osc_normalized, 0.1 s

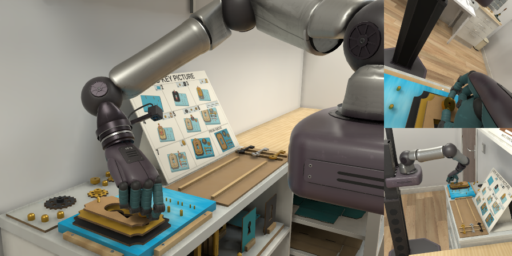R 410 120 47, 1 -1 -100, -95 31 -1, 8, tips 18 30 106, 18 62 107, 7 43 66, -10 40 59, -21 40 53. Base. Camera 7 582 346, 53 -82 -22, -84 -55 0

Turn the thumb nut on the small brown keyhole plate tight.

[0.004, 0.000, 0.002, -0.001, -0.004, -0.360, 1.00, 0.000, 0.000, 0.000, 0.000, 0.000, 0.000, 0.000, 0.003, -0.006, 0.000, 0.003, -0.006, 0.000, 0.000, 0.000, 0.000, 0.000, 0.000]
